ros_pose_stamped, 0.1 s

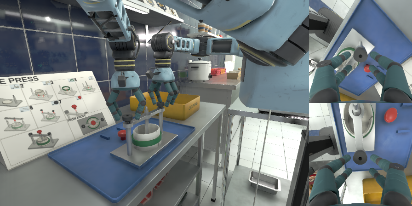R 395 -14 151, 0 0 -100, 99 -14 0, 43, tips 19 -30 131, 19 30 131, -19 29 131, -19 -29 131. L 422 173 150, 0 0 -100, 83 55 0, 43, tips 19 29 131, 19 -30 131, -19 -29 131, -19 29 131. Base. Camera 102 542 310, 50 -83 -25, -86 -51 -2
right_pose: {position: {x: 0.3953, y: -0.0143, z: 0.1508}, orientation: {x: 0.755, y: 0.655, z: 0.000, w: 0.000}}
right_gripper: {position: 0.0434}
right_thumb: {thumb_x: 0.0187, thumb_y: -0.0296, thumb_z: 0.1310}
right_index: {index_x: 0.0186, index_y: 0.0300, index_z: 0.1312}
right_middle: {middle_x: -0.0186, middle_y: 0.0292, middle_z: 0.1312}
right_ring: {ring_x: -0.0186, ring_y: -0.0292, ring_z: 0.1312}
left_pose: {position: {x: 0.4216, y: 0.1729, z: 0.1499}, orientation: {x: 0.473, y: 0.881, z: -0.001, w: 0.001}}
left_gripper: {position: 0.0426}
left_thumb: {thumb_x: 0.0191, thumb_y: 0.0290, thumb_z: 0.1314}
left_index: {index_x: 0.0186, index_y: -0.0297, index_z: 0.1309}
left_middle: {middle_x: -0.0186, middle_y: -0.0290, middle_z: 0.1313}
left_ring: {ring_x: -0.0186, ring_y: 0.0295, ring_z: 0.1312}
base: {forward: 0.0000, left: 0.0000, turn_left: 0.000}

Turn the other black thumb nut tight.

right_pose: {position: {x: 0.4074, y: -0.0118, z: 0.1503}, orientation: {x: 0.493, y: 0.870, z: -0.001, w: 0.000}}
right_thumb: {thumb_x: 0.0182, thumb_y: -0.0297, thumb_z: 0.1309}
right_index: {index_x: 0.0186, index_y: 0.0302, index_z: 0.1312}
right_middle: {middle_x: -0.0186, middle_y: 0.0293, middle_z: 0.1312}
right_ring: {ring_x: -0.0186, ring_y: -0.0294, ring_z: 0.1312}
left_pose: {position: {x: 0.4297, y: 0.1824, z: 0.1503}, orientation: {x: 0.151, y: 0.988, z: -0.001, w: 0.001}}
left_gripper: {position: 0.0423}
left_index: {index_x: 0.0186, index_y: -0.0294, index_z: 0.1308}
left_middle: {middle_x: -0.0186, middle_y: -0.0293, middle_z: 0.1313}
left_ring: {ring_x: -0.0186, ring_y: 0.0291, ring_z: 0.1313}
base: {forward: -0.0002, left: 0.0000, turn_left: 0.000}
